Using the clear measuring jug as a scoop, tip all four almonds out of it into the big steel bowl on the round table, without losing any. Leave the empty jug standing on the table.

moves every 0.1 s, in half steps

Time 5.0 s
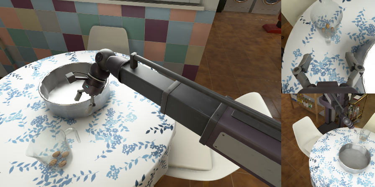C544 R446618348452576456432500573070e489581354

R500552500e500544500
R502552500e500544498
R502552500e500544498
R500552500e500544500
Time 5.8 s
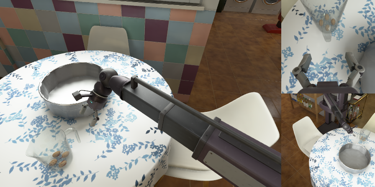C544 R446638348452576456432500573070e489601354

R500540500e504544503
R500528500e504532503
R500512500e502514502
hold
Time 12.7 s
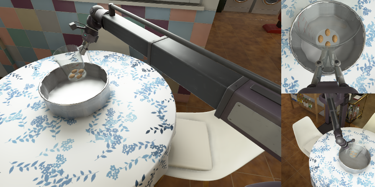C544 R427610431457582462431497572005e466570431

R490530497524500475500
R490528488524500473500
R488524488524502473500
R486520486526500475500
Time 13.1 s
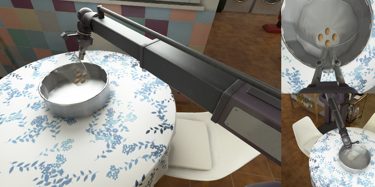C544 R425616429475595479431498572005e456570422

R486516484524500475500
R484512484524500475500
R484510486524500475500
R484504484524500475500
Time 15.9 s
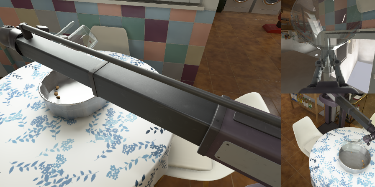C544 R416585420568531566430501571006e405570376

R498490498
hold
hold
R505516505493500507500
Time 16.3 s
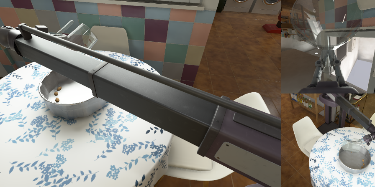C544 R416585420568530567430501571006e405570375

R509536507484500516500
R514558512474500527500
R516572514467500536500
R514574512464500539500
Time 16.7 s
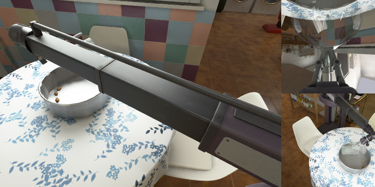C544 R419598423558557557430500571006e411570381

R507570507462500539500
R502564502462500539500
R498556498462500539500
R497548495464500539500
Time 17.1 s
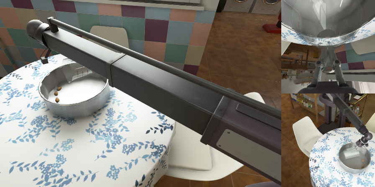C544 R419612423537585537430500571006e421570390

R496540497464500539500
R500532500462500539500
R505522505462500539500
R513512510462500539500
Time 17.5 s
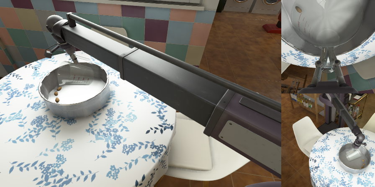C544 R419618424509599510430499571006e433570401

R518504517464500539500
R523496522464500539500
R523486522462500539500
R523476522462500539500
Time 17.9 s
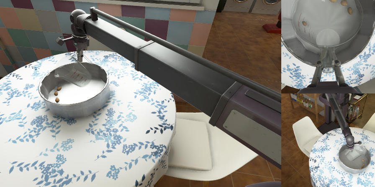C544 R424617428479596483431498572006e451570417

R521468519462500539500
R519460511462500539500
R517452496464500537500
R515456452471500532500
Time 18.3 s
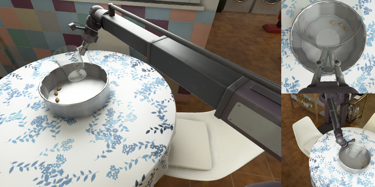C544 R428608429454579459431498573005e466570429

R512464405478500523500
R508478378488500512500
R504492375
R504498375
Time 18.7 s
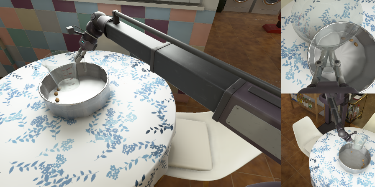C544 R429605403448572454432497573005e472570410

R504498375
R504498375
R504498375
R506498376
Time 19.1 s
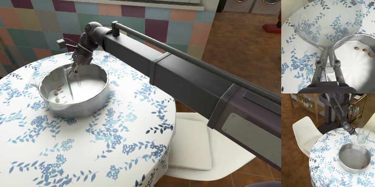C544 R430605375448572454432497573005e474570384

R506498376
R504498375
R503498379
R506498392
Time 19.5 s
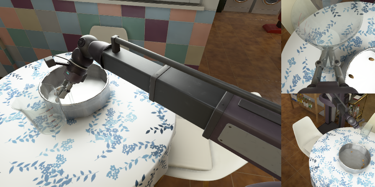C544 R430605348448572454432497573005e476570359

R505498410
R504498432
R501498454
R501498476
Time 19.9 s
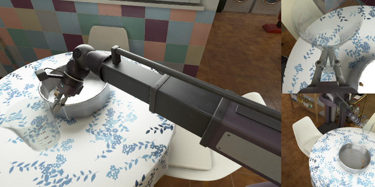C544 R431605335448572454432497573005e478570344

hold
hold
hold
R500502500
R500510500498500502500e500514502
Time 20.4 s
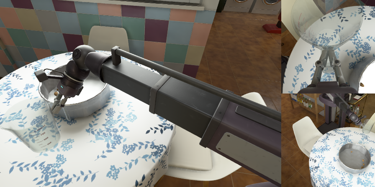C544 R431605334448572454431497573005e478570343

R500522500e500526502
R500536502e500536502
R500546502500500500500e498542500
R500556500e496544497
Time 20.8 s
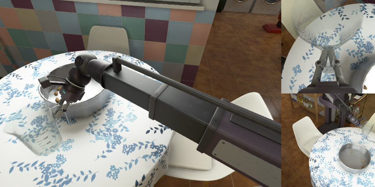C544 R431612334448571453432497573005e478577343

R500556500e497544495
R502552500e500544498
R502550500e500544500
R500548500e500544500
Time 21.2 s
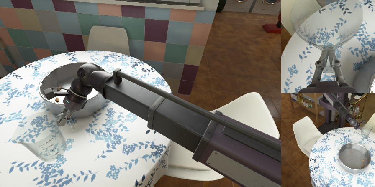C544 R431623334449572454432498573005e478587343

R500550500e500544500
R500552500e500544500
R500550500e500544500
R500550500e500544500
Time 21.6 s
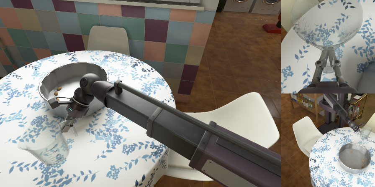C544 R431633334449572454431498573005e477597343

R502550500e500544500
R502548500e502544500
R500542500e502544502
R500532500e503538505
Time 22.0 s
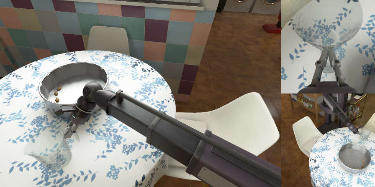C544 R431642334448572454432498573005e478607343

R500518502e502520502
hold
R496506499
hold
